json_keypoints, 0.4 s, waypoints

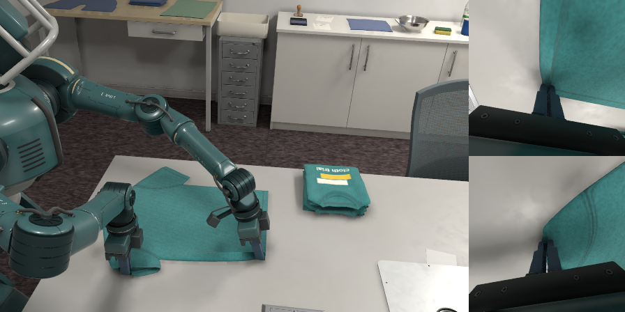R 333 -109 744, 0 0 -100, -2 100 0, 5. L 645 -13 746, 28 1 -96, -2 100 1, 3. Base. Camera 648 -914 1559, -7 86 -51, 99 10 3
{"right": {"points": [333.0, -109.5, 864.4, 333.6, -121.5, 744.4, 333.1, -96.6, 744.5]}, "left": {"points": [611.5, -13.9, 861.5, 644.9, -1.0, 746.4, 645.3, -24.5, 746.3]}, "base": [0.0, 0.0, 0.000]}

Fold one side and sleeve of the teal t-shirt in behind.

{"right": {"points": [333.3, -103.6, 893.8, 333.5, -116.8, 773.7, 333.0, -89.9, 773.8]}, "left": {"points": [611.9, -4.8, 871.2, 644.5, 0.7, 755.3, 644.8, -21.6, 756.5]}, "base": [-0.5, 0.1, 0.000]}
